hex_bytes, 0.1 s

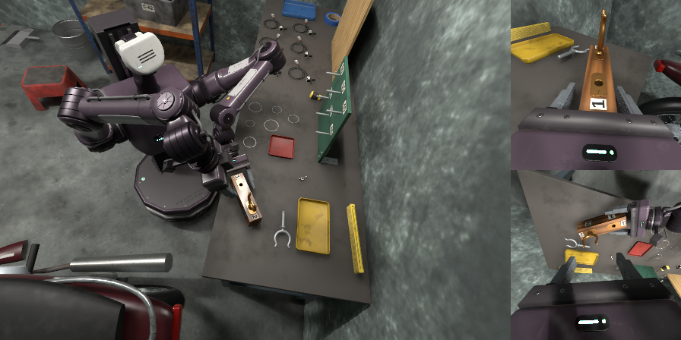R -13 591 299, 42 91 8, -19 0 98, 76. L 26 805 369, 37 37 -85, -92 0 -40, 76. Camera 836, 8 87 49, 100 -9 0

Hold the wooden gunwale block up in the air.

8008008008008008004F280980B7F78008008004F2
